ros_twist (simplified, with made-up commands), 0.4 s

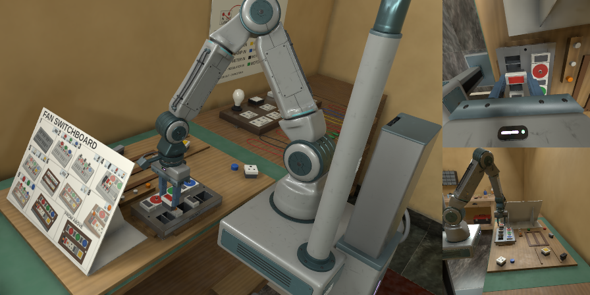R 346 231 930, 0 0 -100, 100 -3 0, 44. Base. Camera -273 821 1578, 53 -69 -48, -75 -65 10

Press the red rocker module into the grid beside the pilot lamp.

twist: {linear: {x: -0.010, y: 0.008, z: -0.008}, angular: {x: 0.00, y: 0.00, z: 0.02}}
gripper: {position: 0.034}
cmd_vel: {linear: {x: 0.000, y: 0.000}, angular: {z: 0.000}}
